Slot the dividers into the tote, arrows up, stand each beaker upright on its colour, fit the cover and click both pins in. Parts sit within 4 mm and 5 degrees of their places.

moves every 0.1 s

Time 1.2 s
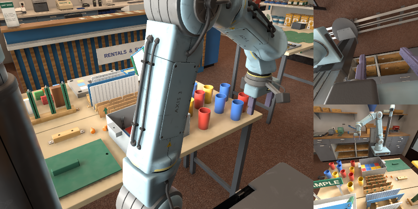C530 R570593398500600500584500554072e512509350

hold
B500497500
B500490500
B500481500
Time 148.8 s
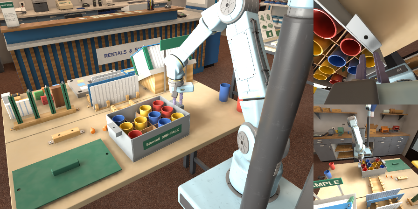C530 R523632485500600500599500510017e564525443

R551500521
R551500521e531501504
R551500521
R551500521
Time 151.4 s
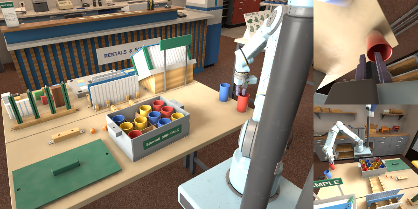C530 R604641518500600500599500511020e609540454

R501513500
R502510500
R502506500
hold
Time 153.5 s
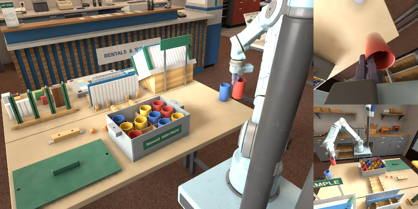C530 R596624516500600500599500511005e602530445

R454477488
R454479488
R453484487
R451489487e481492494
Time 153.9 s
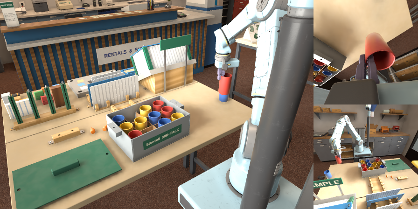C530 R575615510500600500599500511005e591523440

R450495487
R450499487
R450501487
R450501487
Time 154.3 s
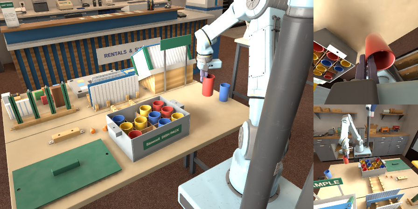C530 R551613503500600500599500511005e582522439

R449500487
R449500487
R450500487e479503505
R450500487e479505506
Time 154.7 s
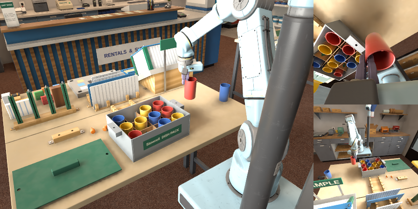C530 R528613497500600500599500511005e572522440

R450501486e477506505
R449501486e474507505
R449500487e473507505
R450500487e472508506
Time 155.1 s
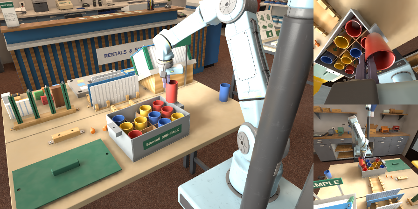C530 R509614491500600500599500511005e561525442

R450500487e471510505
R450501487e470512505
R450501487e469513504
R450500486e468514503
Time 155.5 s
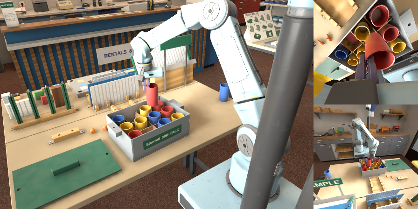C530 R484614484500600500599500511005e547530444

R451500486e468515502
R454500488e469515501
R466500491501500500500e476512500
R479500494
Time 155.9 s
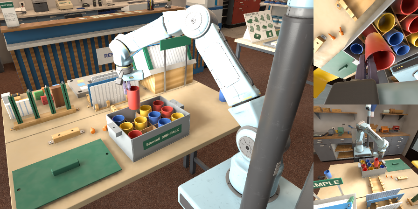C530 R465614479500600500599500511005e534537445

R490500497
R497500500
hold
hold
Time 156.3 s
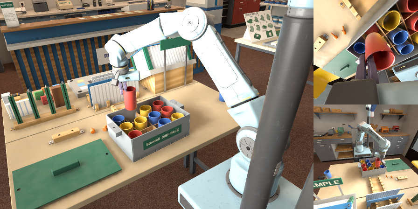C530 R462614478500600500599500510005e533538445

R501506500
R501514501
R502524501499500499500
R502532501
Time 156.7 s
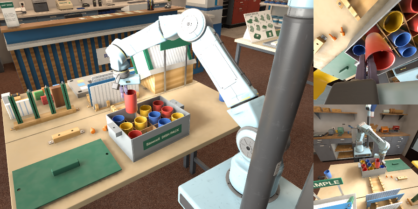C530 R463620478500600500599500511005e532540446

R501536501
R500536500
R500534500
R500532500
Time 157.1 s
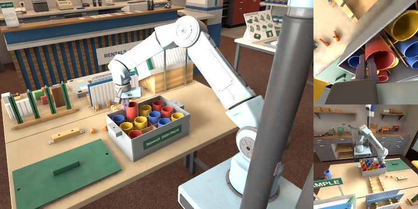C530 R463636478501600499599499511005e528546450

R500524500
R500516499
R500510500
R500507500e501505505
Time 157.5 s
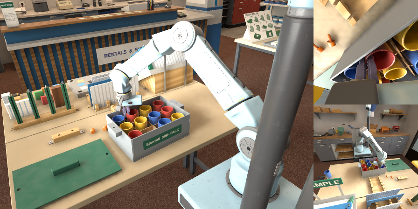C530 R463644478501600499599500511005e526549452

R500504500e502503504
hold
hold
R500501500500500500510
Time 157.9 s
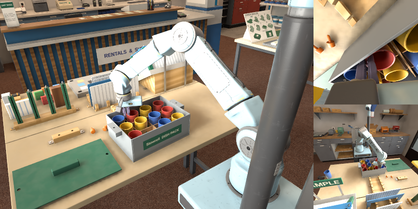C530 R463645478500600499599500510005e527550453

R500501500500500500508
hold
hold
hold
hold
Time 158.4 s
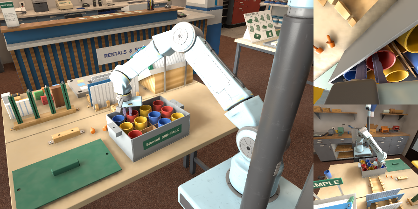C530 R463645478500600499599500510014e527550453

R500493500
R500483500
R503471502
R510465505
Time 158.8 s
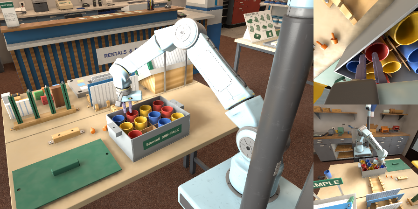C530 R464636479500600500599500511014e528547451

R525475513
R540491521
R546500525
R545500524e532493509
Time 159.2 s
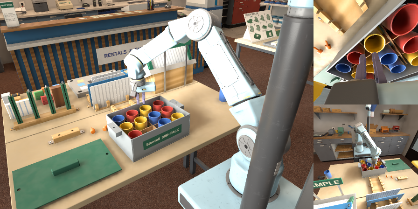C530 R478632487500600500599500511014e540540452

R545500524
R547501525500500500503
R546500524
R546500524
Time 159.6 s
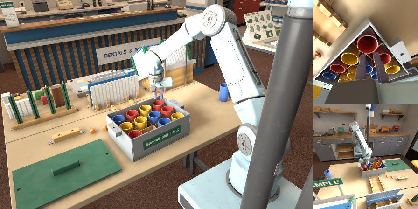C530 R501632499500600500599500510017e553538455

R546500524
R545500524e529500507
R545500524
R545500524
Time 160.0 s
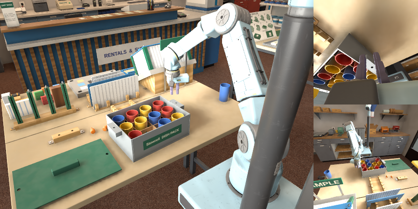C530 R521632510500600500599500511017e565537458

R546500524
R546500524
R546500525
R545500524500500500503e526508507
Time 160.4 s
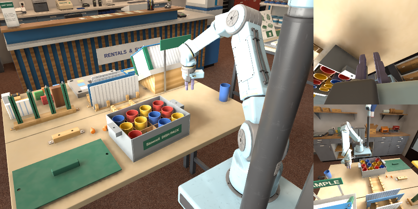C530 R541632521500600500599500511017e575539461

R546501524500500500503
R546500524
R545500524
R545500524
